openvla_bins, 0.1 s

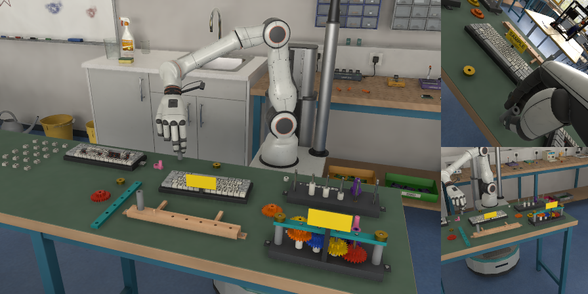R -153 -1 1460, 1 93 38, 5 38 -92, 10, tips 22 50 176, 34 81 178, 9 82 178, -14 58 88, -30 57 80. Base. Camera 1513, 0 -91 -41

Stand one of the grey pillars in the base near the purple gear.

136 127 115 128 128 128 0 128 128 128 128 128 128 128 128 128 128 129 126 128 128 127 128 128 128
